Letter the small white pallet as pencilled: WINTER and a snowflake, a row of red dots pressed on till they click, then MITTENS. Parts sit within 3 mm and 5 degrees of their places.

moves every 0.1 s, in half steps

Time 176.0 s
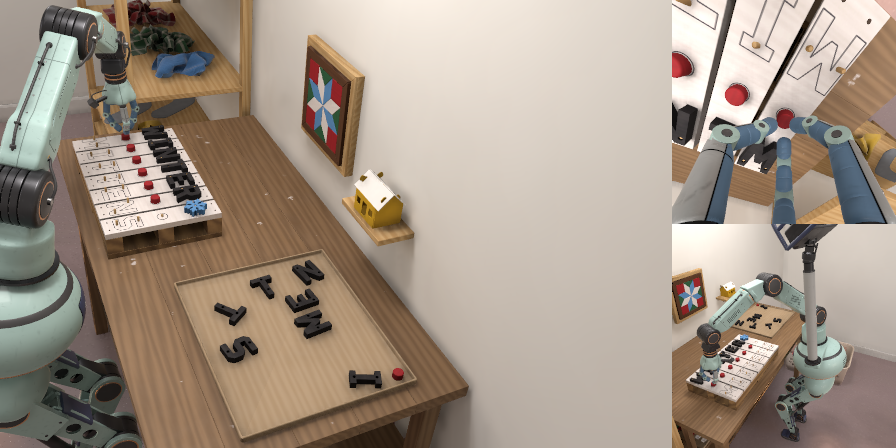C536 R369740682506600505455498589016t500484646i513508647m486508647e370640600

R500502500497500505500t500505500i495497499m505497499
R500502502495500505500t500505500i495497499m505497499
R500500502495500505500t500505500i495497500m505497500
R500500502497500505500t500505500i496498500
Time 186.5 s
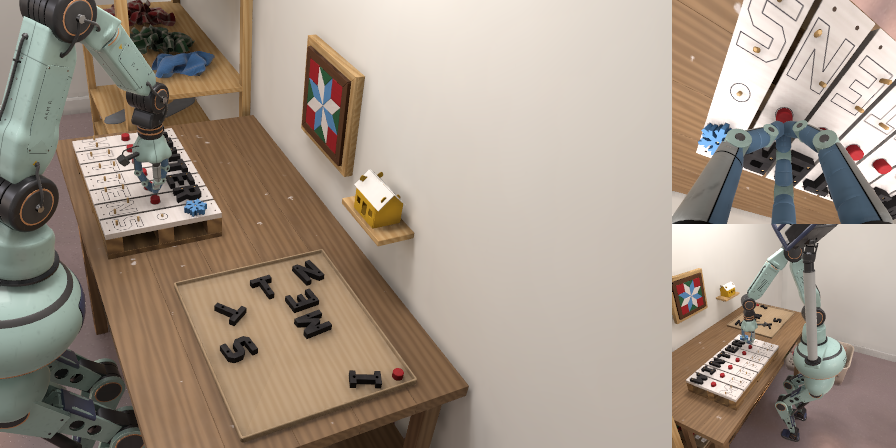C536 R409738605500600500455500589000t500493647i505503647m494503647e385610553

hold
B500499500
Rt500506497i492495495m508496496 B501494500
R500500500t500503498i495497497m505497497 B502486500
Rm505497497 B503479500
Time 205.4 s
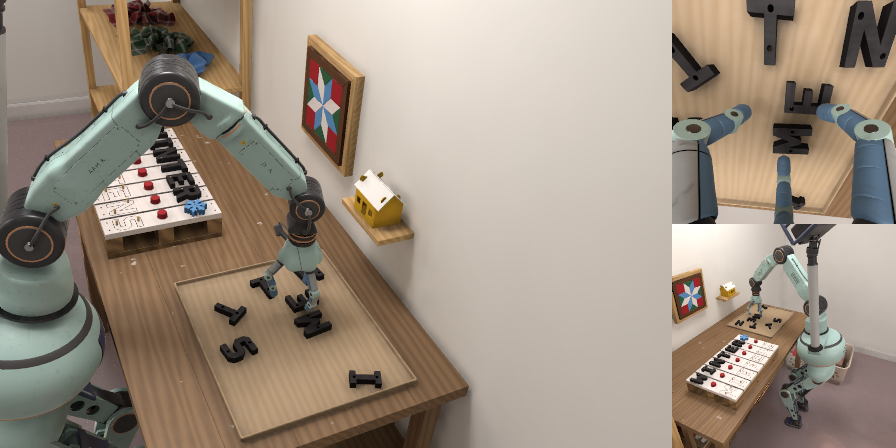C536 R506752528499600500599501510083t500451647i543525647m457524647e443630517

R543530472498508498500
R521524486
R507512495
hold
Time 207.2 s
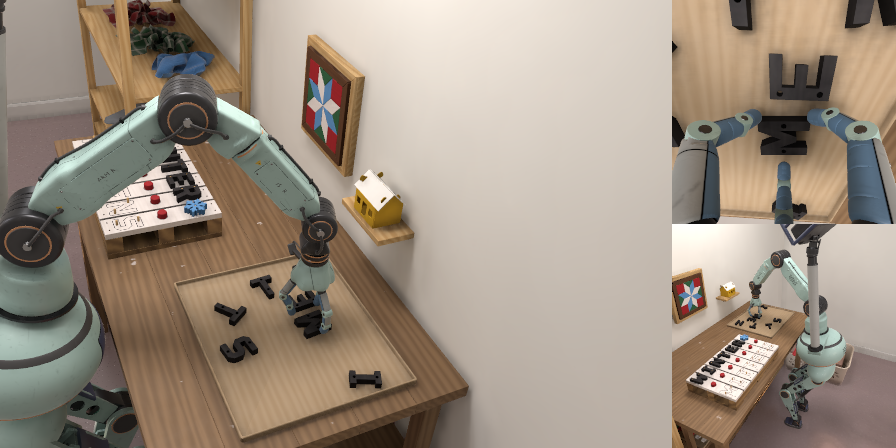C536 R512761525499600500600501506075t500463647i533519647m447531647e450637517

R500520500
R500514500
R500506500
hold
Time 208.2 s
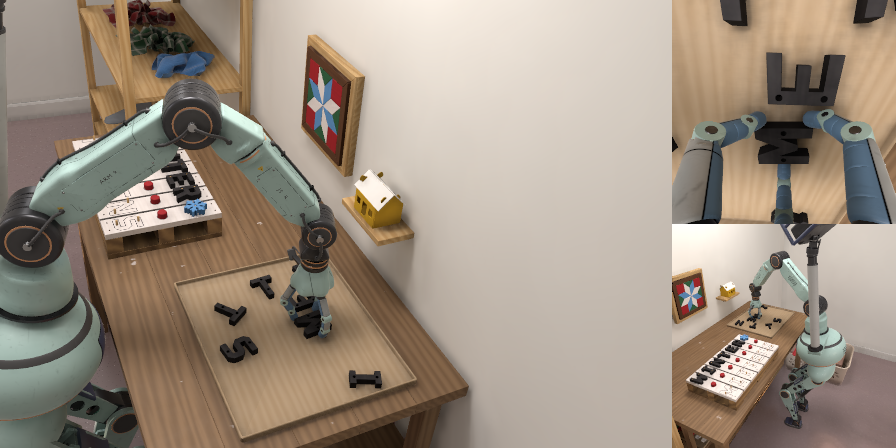C536 R512764525500600500600500506065t500469647i528516647m450529647e451639517

Rt500506500i495497500m503498500
Rt500506500i495497500
Rt500506500i495497500m499500500
Rt500500499i495497500
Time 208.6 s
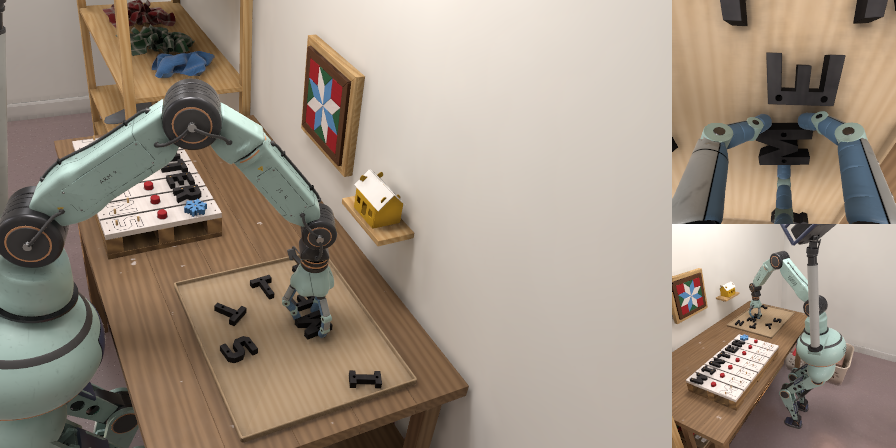C536 R512764525500600500600500506056t500476647i523513647m450529647e451639517

Ri495497499m499501499
Ri495497500
Ri495497500m500501500
Rt500501500i497499499m503498500
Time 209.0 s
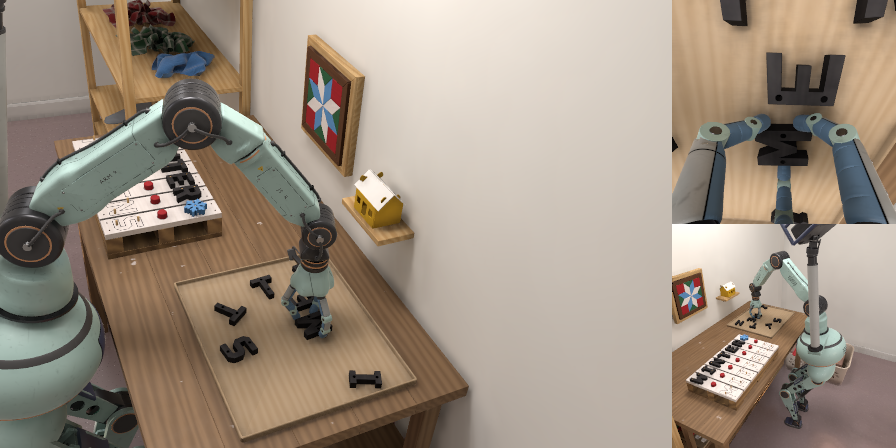C536 R512764525500600500600500506055t500474646i518510647m449530646e451639517

Rt500505499i494497497m508495501
Rt500508498i491496495m513493500
Rt500507497i490496495m513493500
Rt500507498i490497496m514493500
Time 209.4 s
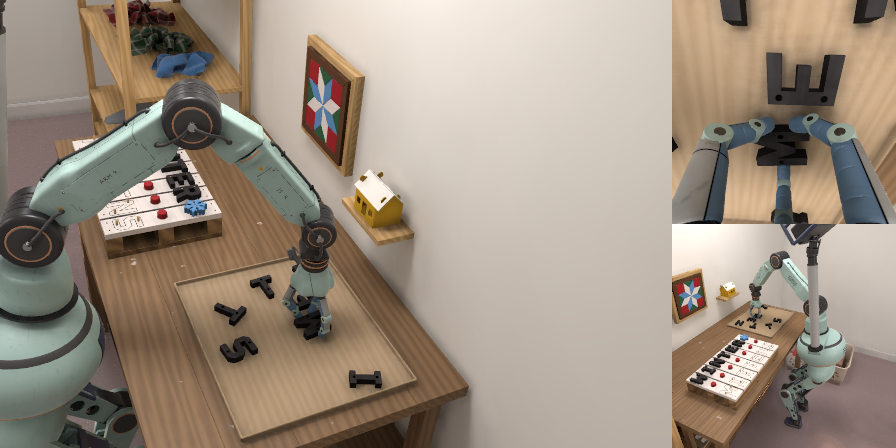C536 R512764525500600500600500506047t500480645i516505645m450528647e451639517

Rm515492499
Rt500504499i491500497
Ri492501498m513492499
Ri492502498
hold
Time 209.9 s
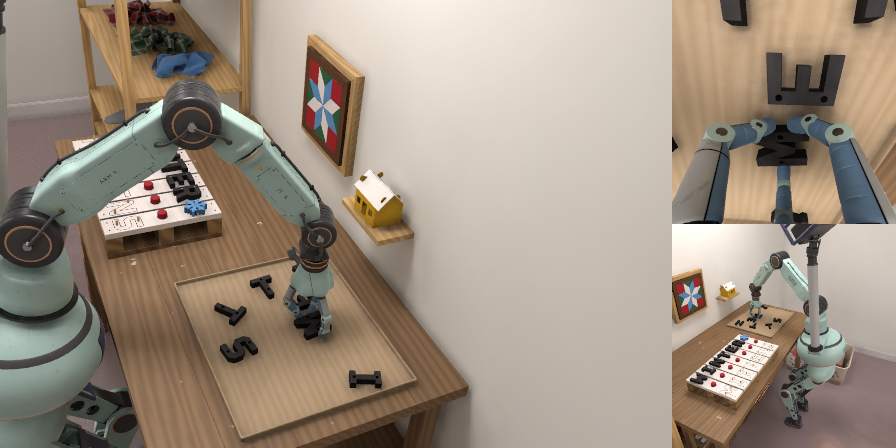C536 R512764525500600500600500506045t500481645i515505645m450528647e451639517

R500498500
R500488500i492503497
R500476502
R492460507500496500500
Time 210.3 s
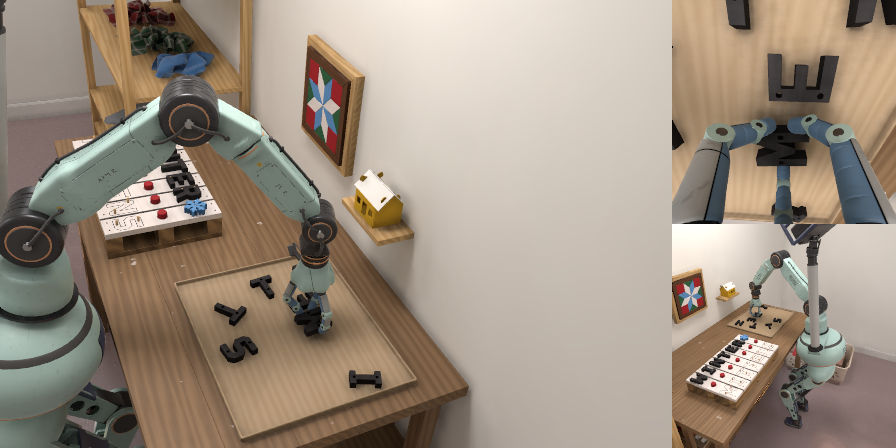C536 R512760525500600500600500507045t500481645i514505644m450528646e450637517

R481450514500490500500i492503498
R458446536500480500500
R435452558500472500500t500502499
R417462572500464500500i491503497
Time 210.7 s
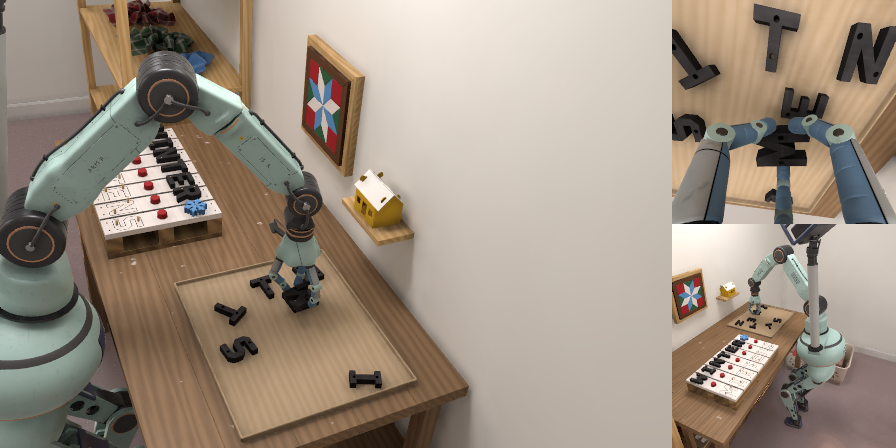C536 R501749535501600500597500524045t500481645i514506645m449528646e440628519

R410470579500460500500
R409472581500458500500
R410474579502456502500
R410476579502452502500i492503498
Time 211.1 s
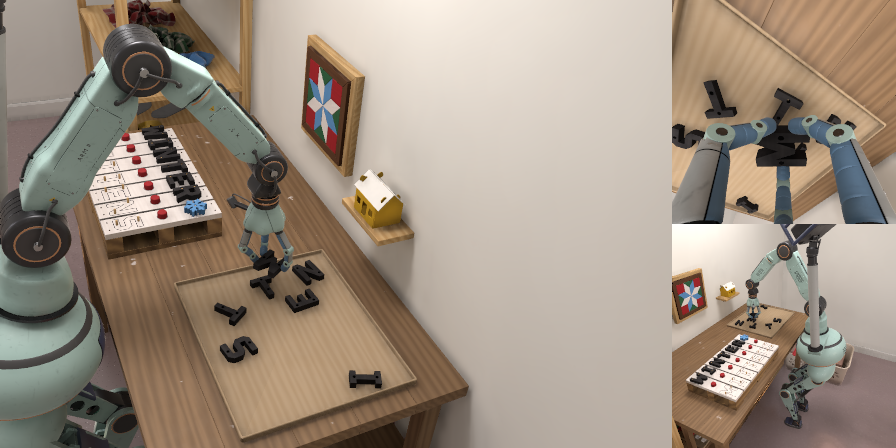C536 R481743552501600500584499554045t500481644i514506644m449528646e427619524

R409476581500452502500m515493500
R409476581500450502500
R410476579502448502500
R409476581502446502500t499501500
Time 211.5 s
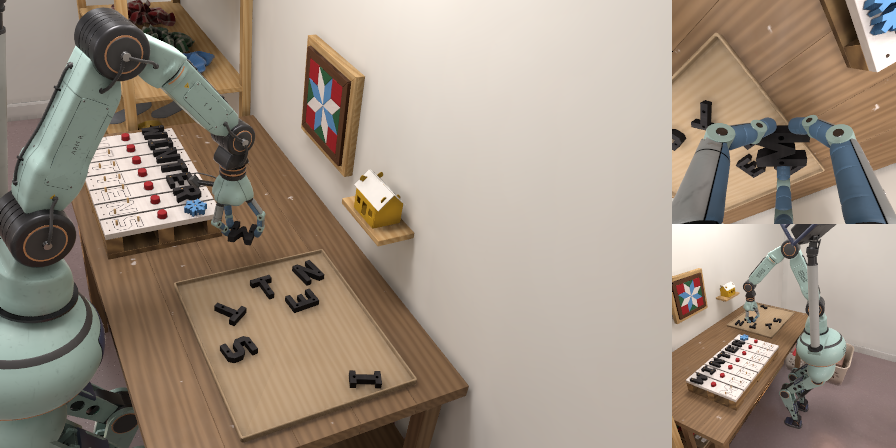C536 R461738570501600500557500582046t500481644i514507645m449529646e416614527

R409480581500444502500m515493499
R409486583500442502500t499501500
R409490583502442502500
R409494583502444502500
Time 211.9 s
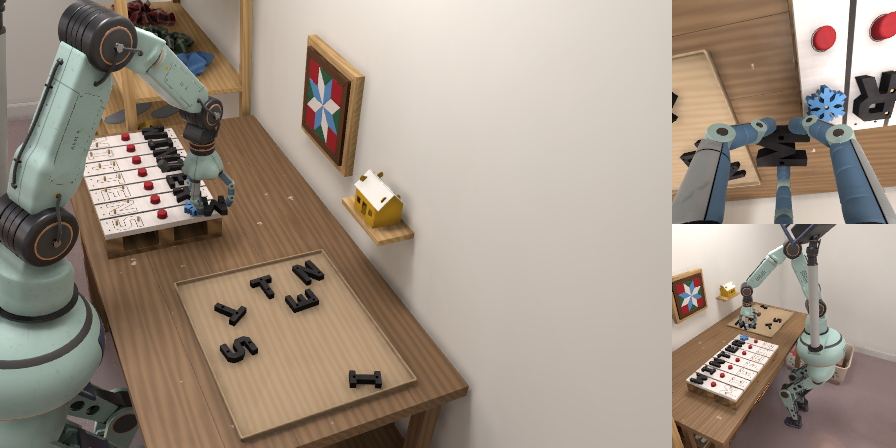C536 R440735588501600500517500599046t500481645i514506645m449529646e408613532

R409498583502444500500t499501499
R407502585502442500500t499501499
R409502585502442502500t499501500
R409500583500442502500t499501500m515494500
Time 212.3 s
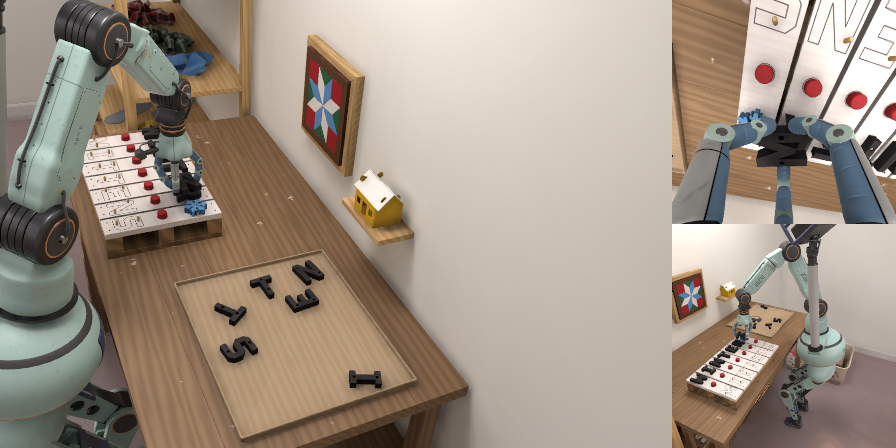C536 R420735607501600500473500596046t500481645i514506645m449529646e404615541

R409500581500444502500t499501500
R407500585502444502500t499501499
R407502585502446502500t499501499
R409502583502448500500m515493499
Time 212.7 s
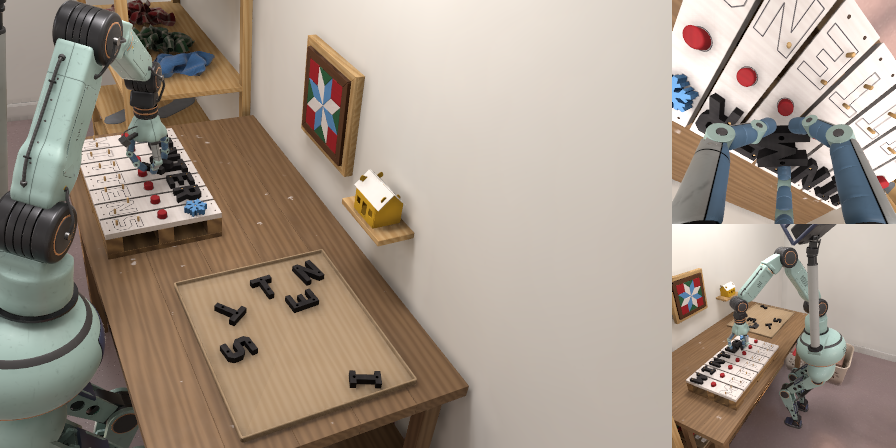C536 R400735625501600499436501577046t500481644i514507645m450529646e397620553

R409500583502448500500t499501500
R407500585502450502500t499500500
R409500581502454502500t499501500
R409500581502454500500t499501500
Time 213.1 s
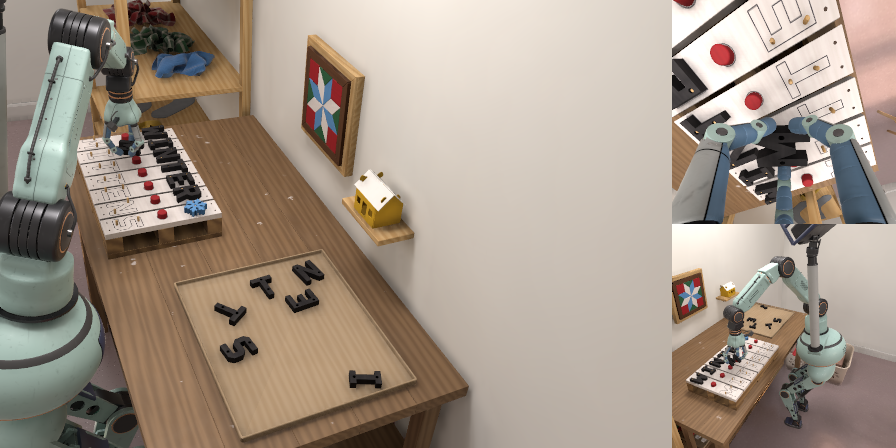C536 R379735644500600500412500547046t500481645i514507645m450529646e388629566

R409502581502456500500t499501500
R409504581502460500500
R412506578502464500500
R424514568502470502500t499501499
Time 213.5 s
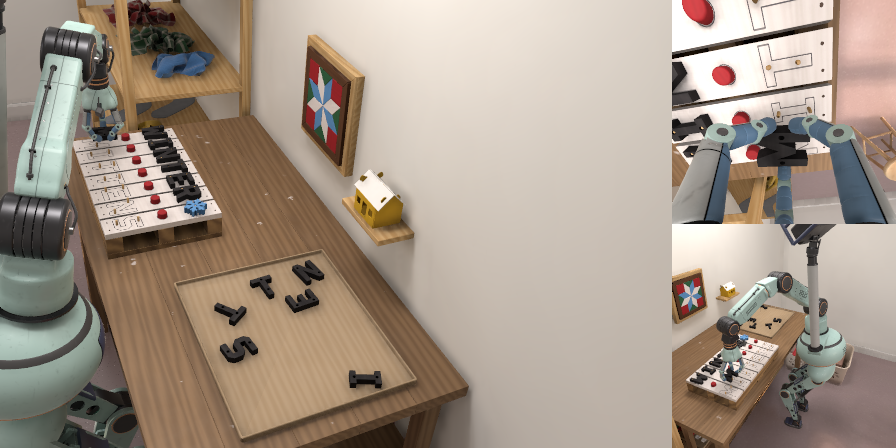C536 R359736661501600500402501519046t500481645i514507645m450529646e377643578

R441522555500478502500t499501499
R467524532502486500500
R485522515502492500500t499501500
R495510503t499501500
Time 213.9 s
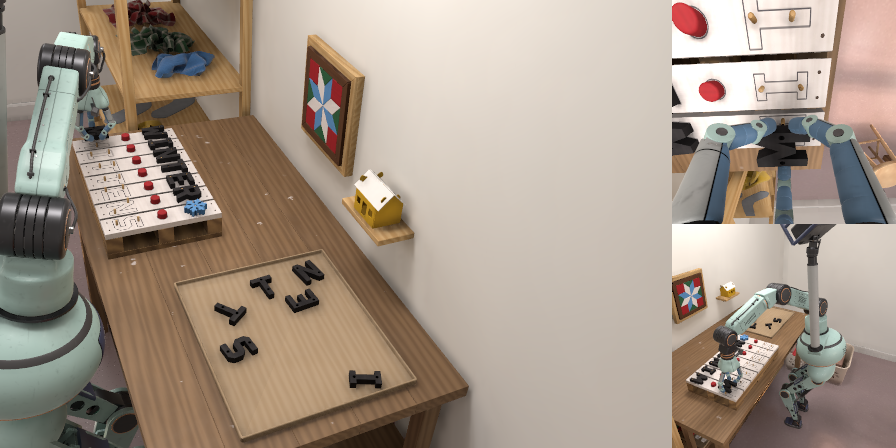C536 R352741667500600500400500509046t500481645i514507645m450529646e371655585

R500504502t499501500
Rt499501500
hold
R500500498502500500500
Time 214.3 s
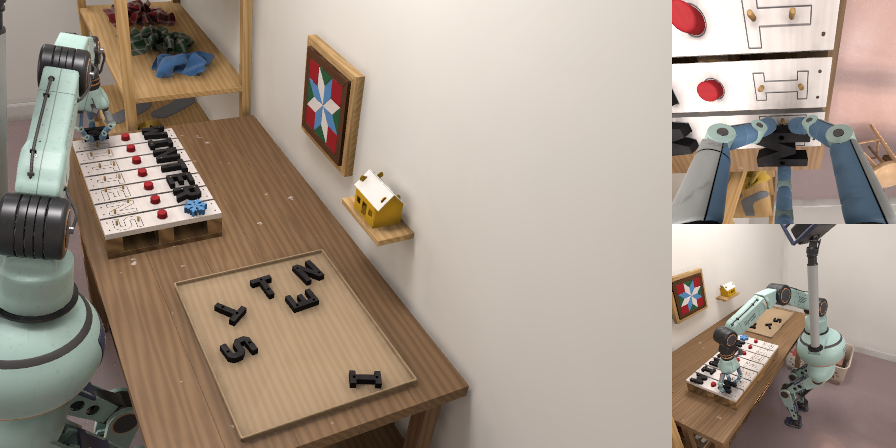C536 R352741667500600500400500510046t500481645i514507645m450529646e371655585

R500504498504498501500t499501499m514492499
R500508498504498503500t499501499
R500510498504498503500t499501499
R500510498t499501500
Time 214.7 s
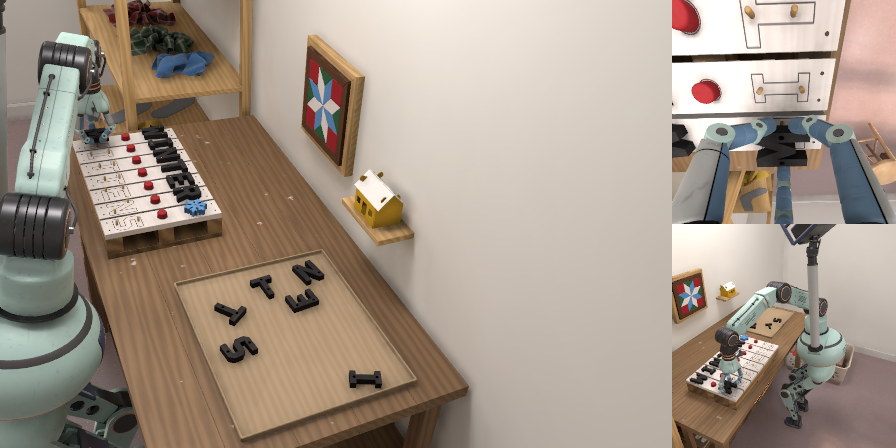C536 R352743667499600503400498508046t500481644i514507645m449529646e371653584

R500510500t499501500
R500510500t499501500
R500510500t499501500m515493500
R500510500t499501500
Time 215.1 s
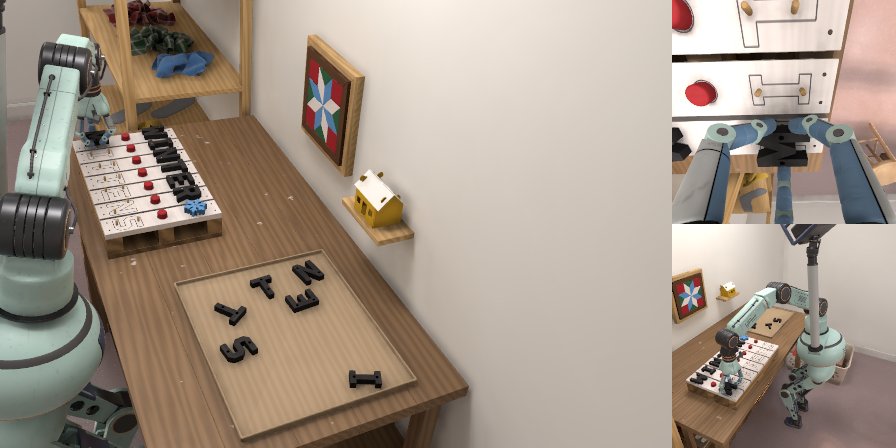C536 R352745667499600503400498508046t500481645i514507645m450529646e371654584

R500510500t499501499
R500508500t499501499
R500508500t499501499
Rt499501500
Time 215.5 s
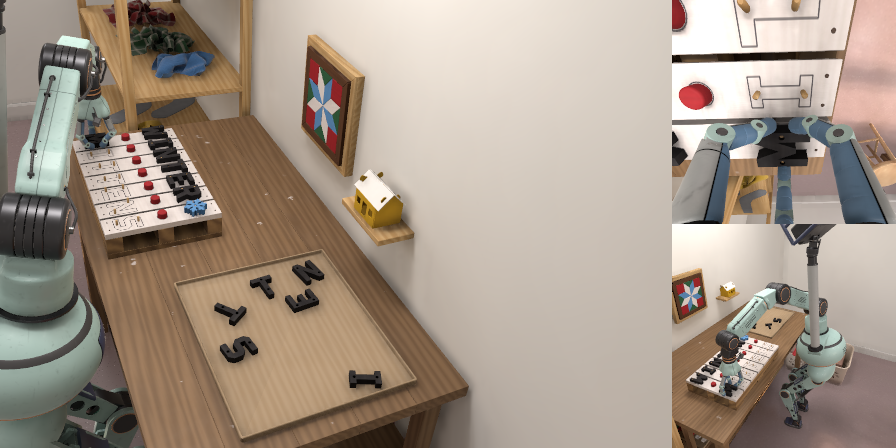C536 R352747667499600503400498508046t500481644i514507645m450529646e371655585

R500502500t499500500
Rt499500500
Rt499501500
Ri495501498m510495500
Rt500501500i498501500m503498500
R500500502t500498500i501501500m499501500
Rt500496500i503502500m497502500
Rt500492500i506504500m496502500
Rt500470501i528519501m485508500
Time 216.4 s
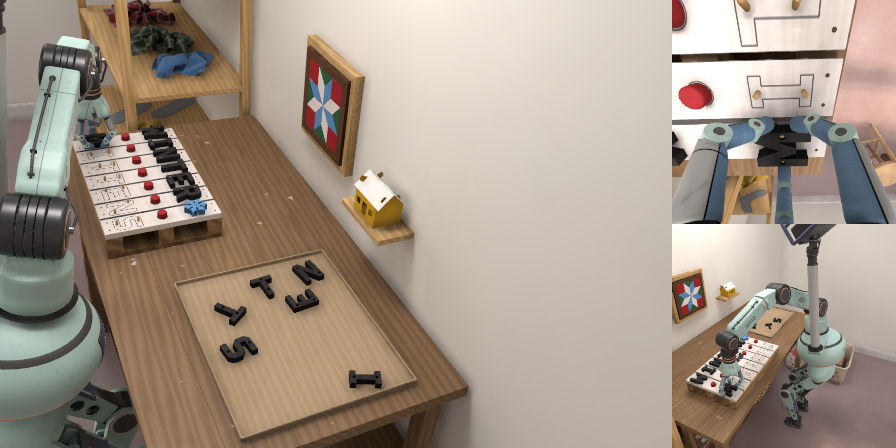C536 R352747667499600503400498508053t500477645i518508645m447531646e371655585

Rt500461501i538525500m482510500
Rt500470501i530519500
Ri520512499m494503500
Ri507504499m502499500
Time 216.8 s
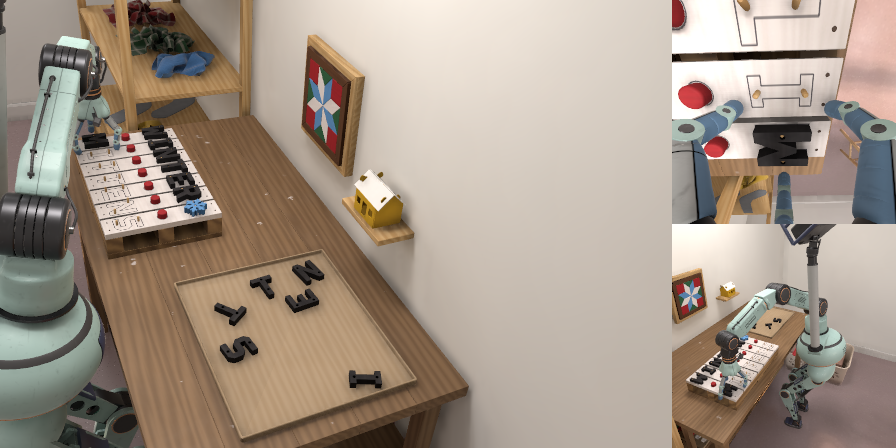C536 R352747667499600503400498508119t500440647i552530646m429541646e371655585

Ri501501500m505497500
Ri498499501m507496500
Rm507496500
Rm508495500
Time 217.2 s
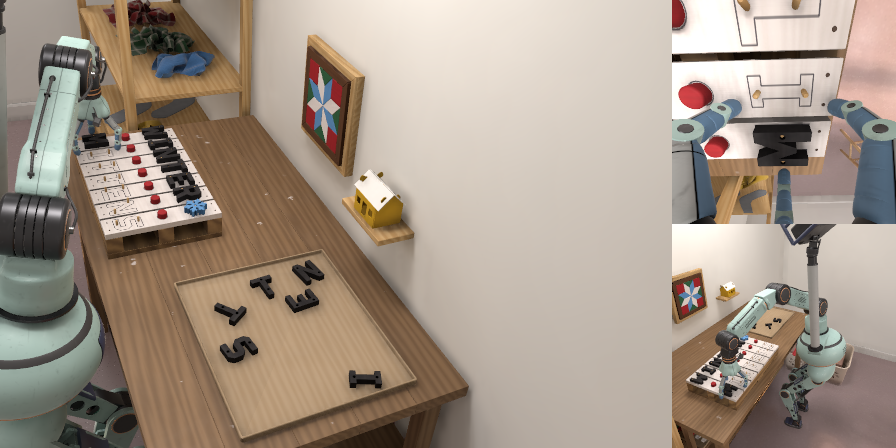C536 R352747667499600503400498508114t500439647i553531647m437537647e371655585

Rm508495500
Rm504498500
Rm504498500
Rt500497500i499499500m502499500
Rt500502500i494496500m507496501
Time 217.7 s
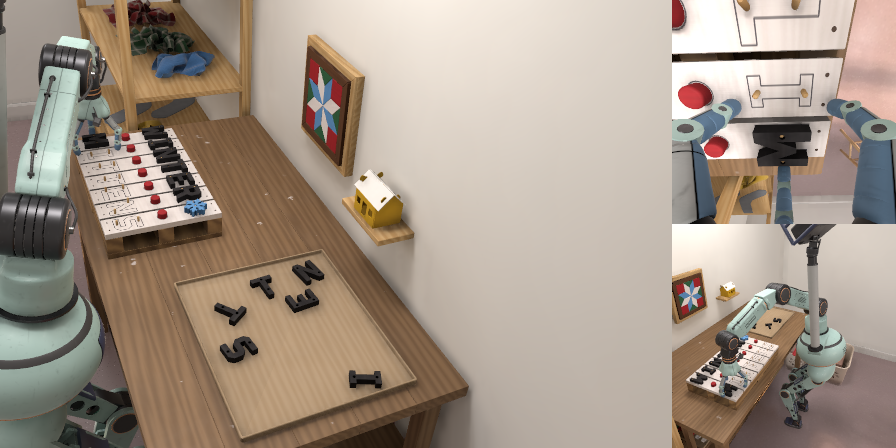C536 R352747667499600503400498508108t500438647i553530647m445532647e371655585

Rt500507500i489493500m511494501
Rt500510500i487493500m513492500
Rt500498500i504503500m498501499
Ri510506500m496502499
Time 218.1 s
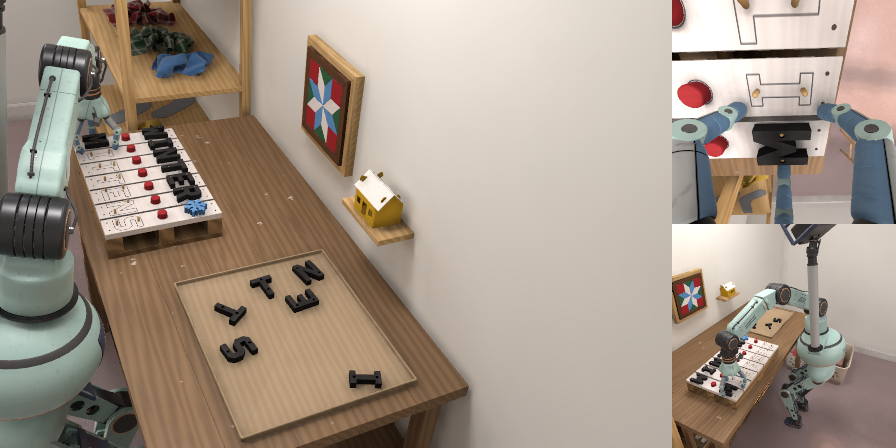C536 R352747667499600503400498508095t500443647i546526647m450529647e371655585

R502502500i513508499m495503499
R500500502i509505499m497501500
R500492502i506503499m499500500
R500482502i499500500
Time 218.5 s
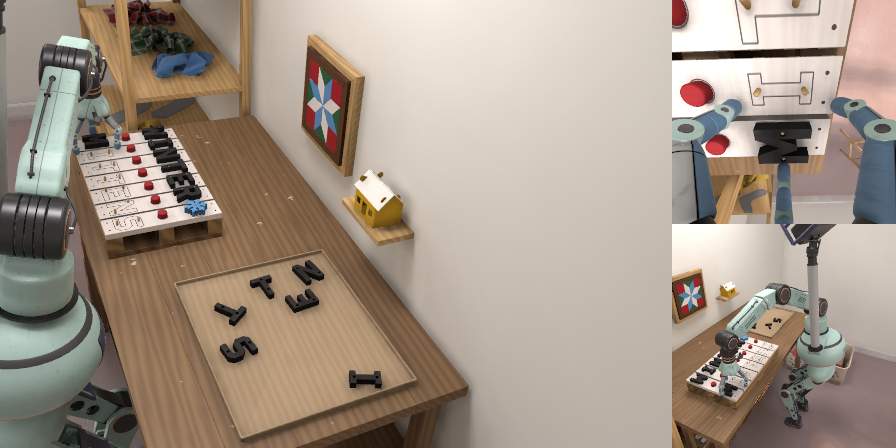C536 R352746667499600503400498508109t500440647i557533646m446531646e371655585

R500468500i497498500m501500500
R500462500
R500466500i498499500
R500480500
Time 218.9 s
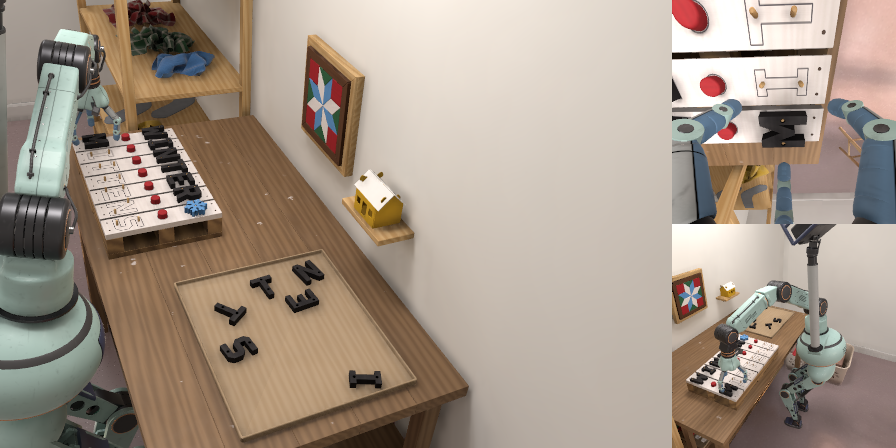C536 R352738667499600503400498508106t500439647i554531646m447531646e371652584

R500492500
R500498500
hold
hold
R505498495t500506499i493496500m507496500
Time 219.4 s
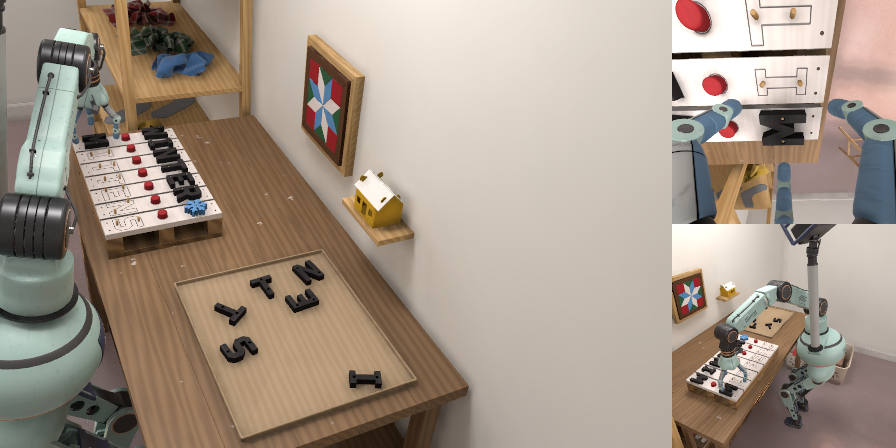C536 R352738667499600503400498508106t500440647i553531646m447531646e371652583

R513496488t500511499i488493500m511494500
R528494473500504500500t500510500i489493500m511494500
R546496457500510500500t500507500i489494500m511494500
R566498438500514500500t500504500i489494500m510494500
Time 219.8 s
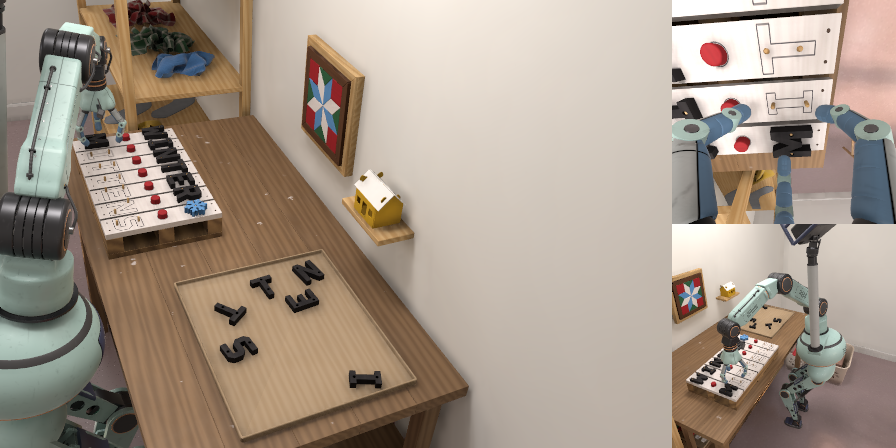C536 R360737660499600503401498513078t500451646i540523646m460523646e376644579

R581498425500516500500t500504500i490494500m510494500
R587498418500520500500t500511500i490494500m510494500
R589498417498520500500t500512500i490494500m510494500
R591498415496522499500t500512500i490494500m510494500
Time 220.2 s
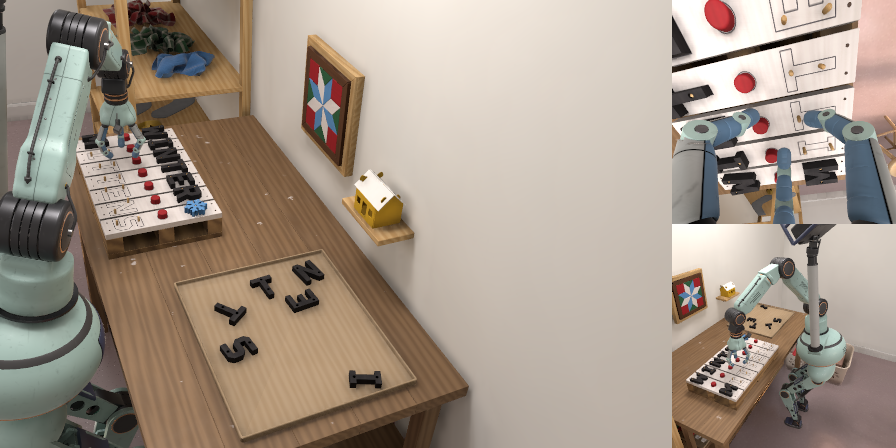C536 R380737642499600504404498527052t500462646i528516646m472516647e387630567

R590498415498524500500t500512500i495497500m504497500
R592498413498526500500t500511500i496498500m504497500
R591498415498526500500t500501500m503498500
R589498417498526500500t500503499i492495498m509495498
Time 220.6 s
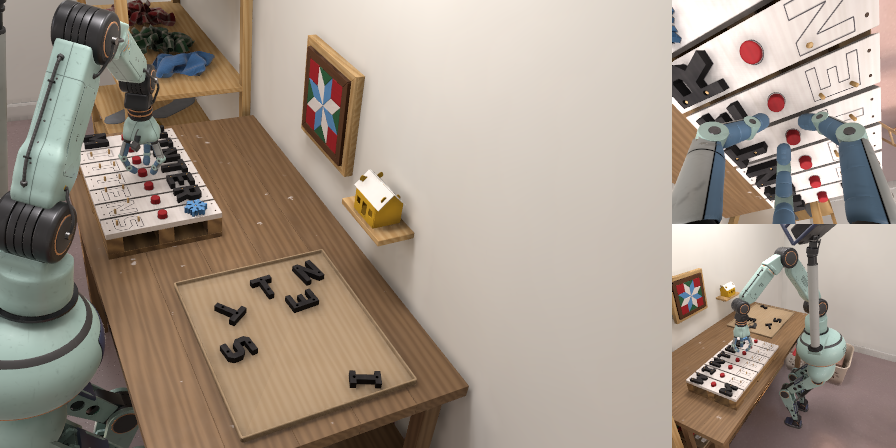C536 R400736622499600504411497546038t500471646i523513646m477513646e396620553

R592498413498528498500t500502500i499499500m502499500
R591498415496528497500t500506499i496498498m504498498
R592498413496528499500t500499500i500500501m499501500
R591498415498528500500t500502499i496498499m504498499
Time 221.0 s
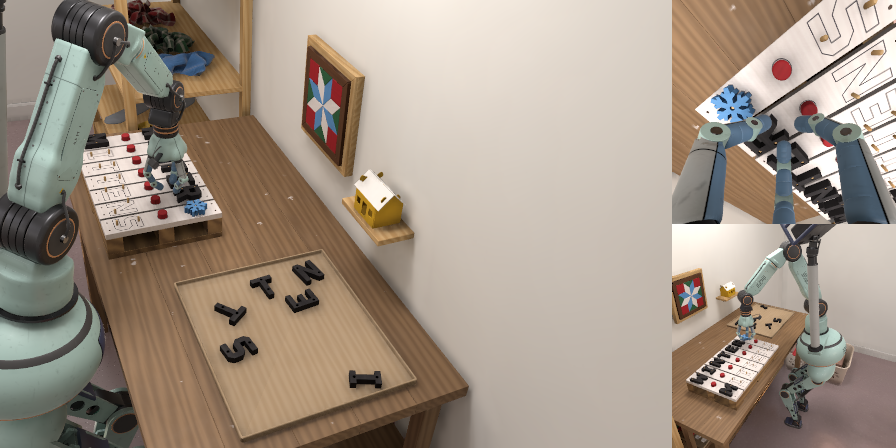C536 R420736603500600503423498564030t500474646i519511646m481511645e402615540

R591498417498530500500t500500501i503501502m497502502
R593500415498532500500m497502501
R591502415498530500500
R594502413498530498500
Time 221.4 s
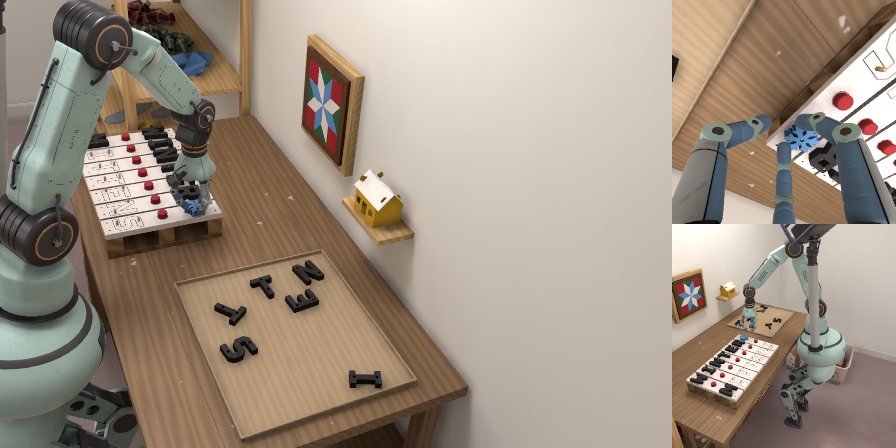C536 R441736584500600503440498580033t500475647i522512647m479512646e407612531

R591506417498532498500
R591510417498532500500
R593512415498532500500
R593514417498530500500
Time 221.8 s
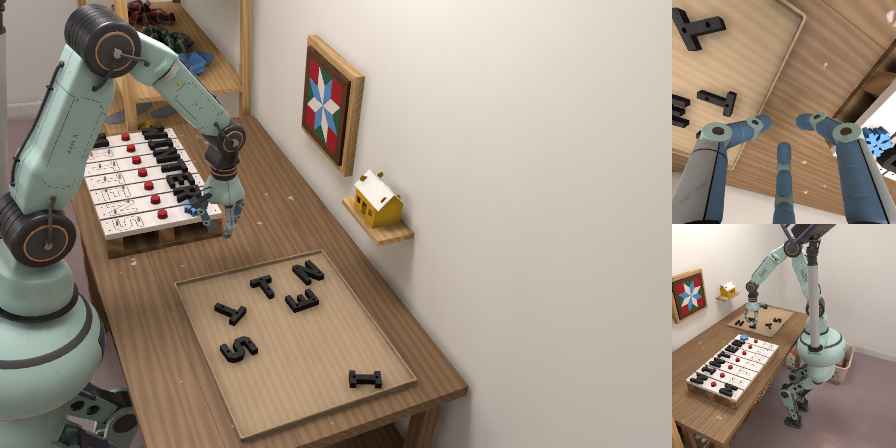C536 R461738565500600502461498592034t500475647i522512647m478513646e412612525

R595516416498530500500
R593516417498530500500
R593514415498530498500
R593514417498530498500
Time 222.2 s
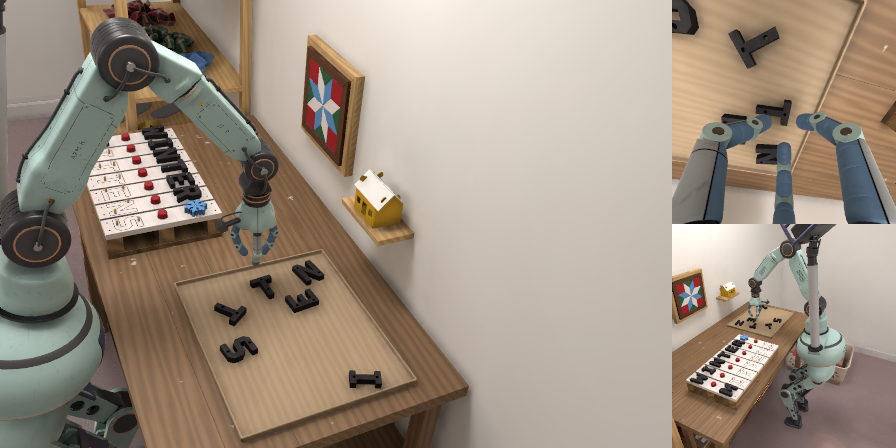C536 R481741546500600502483498599034t500475647i522512647m478513646e422616522

R595516416498530500500
R595518416498530500500
R596518414498528500500
R593516415498528500500
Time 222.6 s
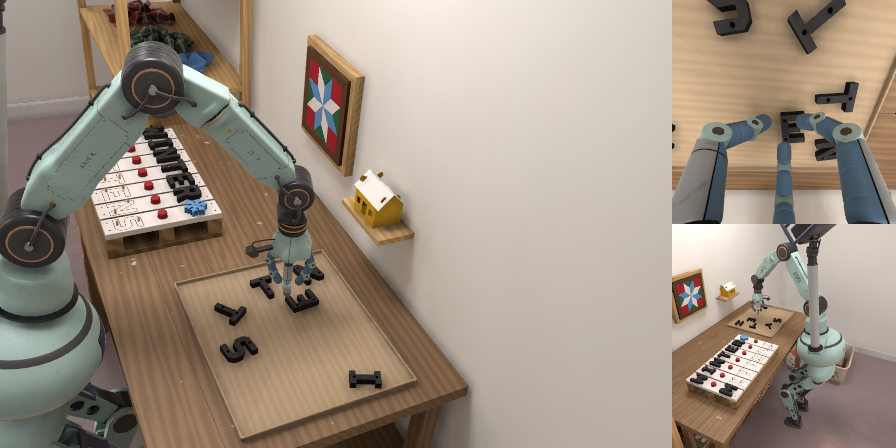C536 R501745527500600501506499600034t500475647i522512647m478513646e435623516

R591516417498526500500
R593516415498526498500
R593516417498524498500
R591514417498522500500
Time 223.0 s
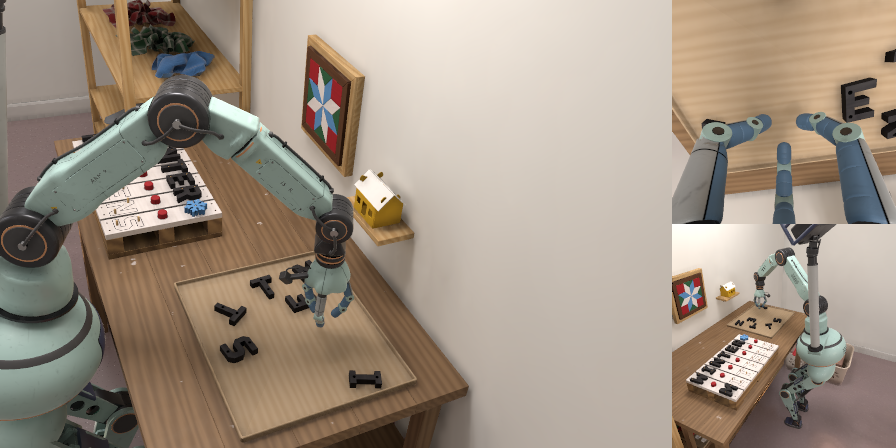C536 R522748508500600501525499597034t500475647i522512647m478513646e448634509

R591516417498522500500
R591518417500522498500
R588520420500520498500
R576522430498516498500
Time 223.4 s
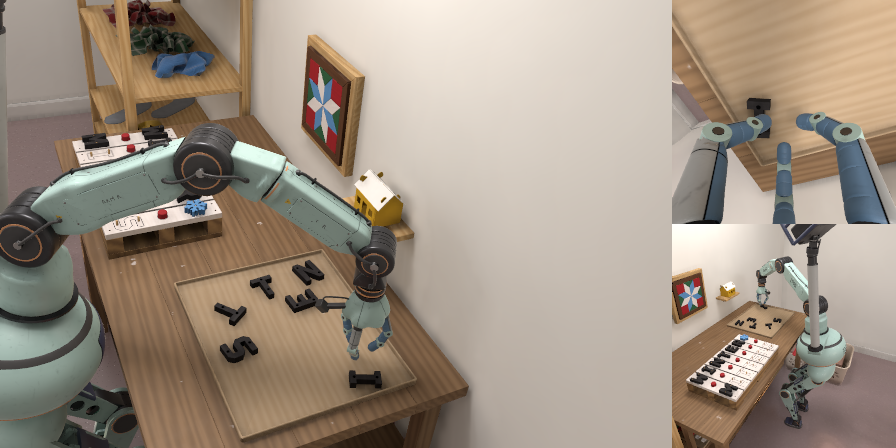C536 R541752490499600501540500592034t500475647i522512647m478513646e461651499

R563526444498512498500
R538524465500508500500
R518522483
R507512495498502498500
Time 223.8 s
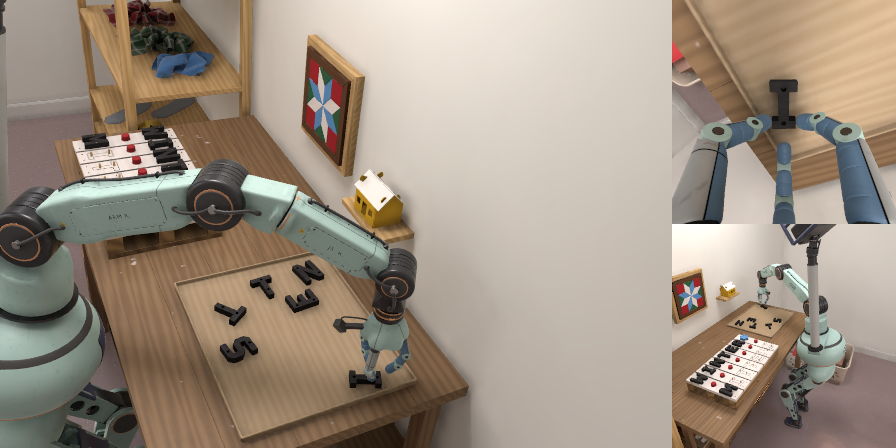C536 R548757483499600501545500589034t500475647i522512647m478513646e467665494

R502504500
hold
hold
R500512500
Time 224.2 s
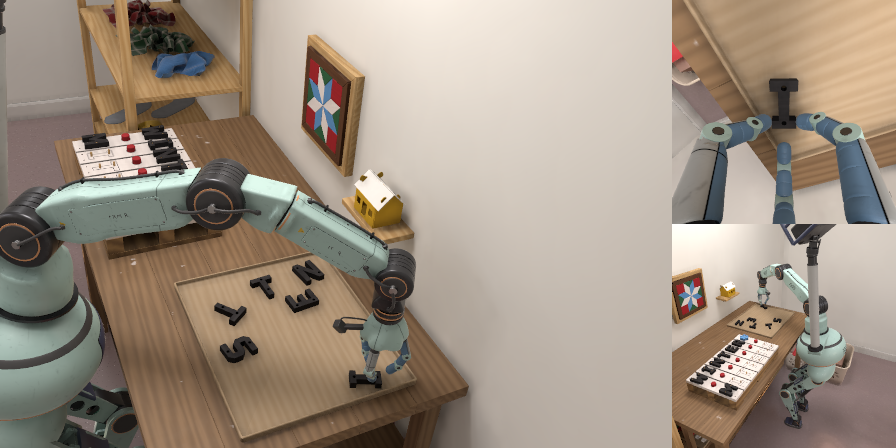C536 R548758483500600500545500589034t500475647i522512647m478513646e467665494

R498522500
R500526500
R500526500
R500522500
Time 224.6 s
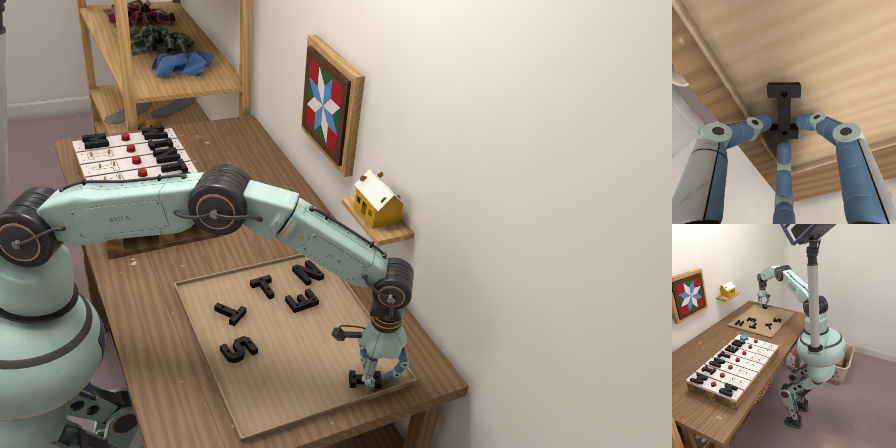C536 R548763483500600500545500589034t500475647i522512647m478513646e468668494

R500514500
hold
hold
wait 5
Rt500505500i495497499m504498500
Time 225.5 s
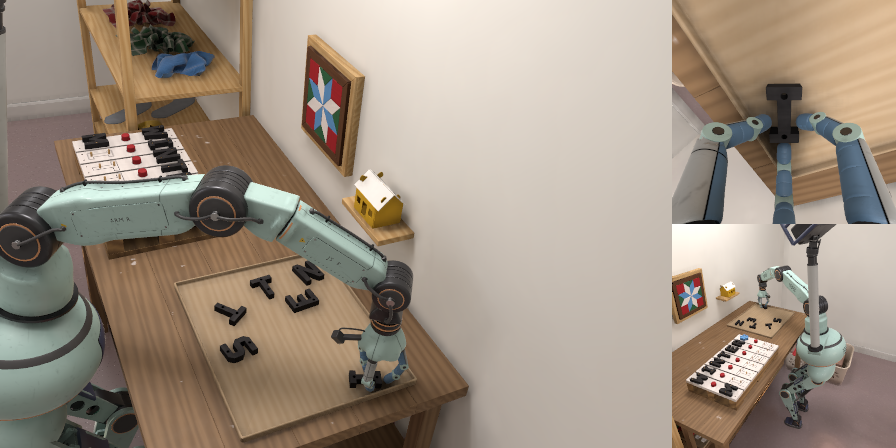C536 R548765483500600500545500589034t500475647i522512647m478513646e468669494

hold
Rt500505500i495498500m504498500
Rt500505500i496498500m504498500
Rt500505500i496498500m504498500
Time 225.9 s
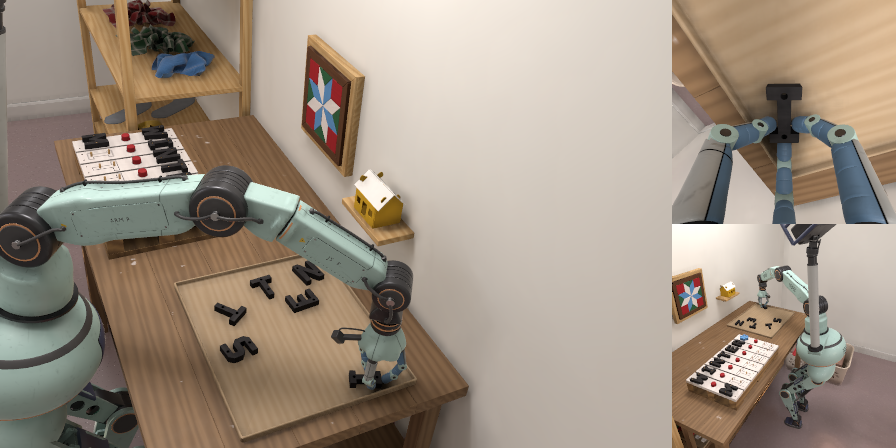C536 R548764483500600500545500589021t500482647i516509647m483510646e468669494

Rt500505500i495498500m504497500
Rt500505500i496498500m500499500
Rt500501499i499499499m501499499
Rt500504498i495497497m506496497
